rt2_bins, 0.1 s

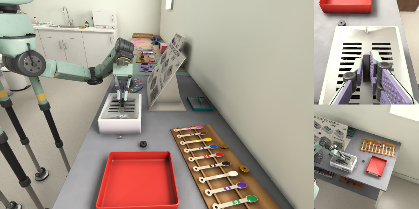R 642 -24 103, 13 -70 -71, -98 -18 0, 12. Base. Camera 830 -598 415, -6 86 -50, 99 10 5

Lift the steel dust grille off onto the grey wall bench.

0 128 128 133 128 128 128 254 128 128 128
